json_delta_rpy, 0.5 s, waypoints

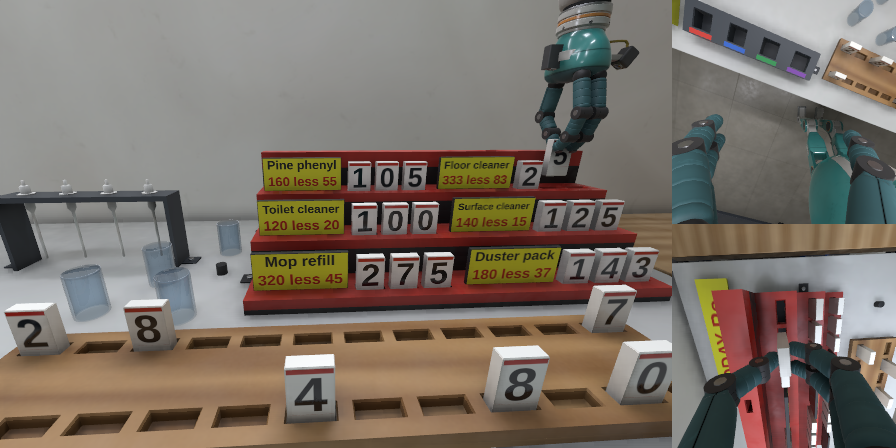R 521 -532 192, -4 1 -100, -95 30 4, 7, tips 0 -12 145, 12 12 147, -12 12 146. L 361 320 295, 0 0 -100, 0 -100 0, 126, tips 0 75 145, 12 -74 147, -12 -74 147. Base. Head -21 18. Camera 195 -34 215, 89 -34 -31, -36 -93 0

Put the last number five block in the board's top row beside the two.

{"right": {"position": {"x": 0.5, "y": -0.2, "z": -20.6}, "rotation": {"roll": 0.3, "pitch": 0.9, "yaw": -2.0}, "grip": 0.00, "thumb": {"thumb_x": 0.0, "thumb_y": 12.2, "thumb_z": -5.2}, "index": {"index_x": 0.0, "index_y": -9.4, "index_z": -3.4}, "middle": {"middle_x": 0.0, "middle_y": -8.4, "middle_z": -3.4}}, "left": {"position": {"x": -0.1, "y": -0.4, "z": 0.5}, "rotation": {"roll": -0.2, "pitch": 0.3, "yaw": 0.0}}, "base": {"forward": -0.2, "left": 0.2, "turn_left": 0.0}}
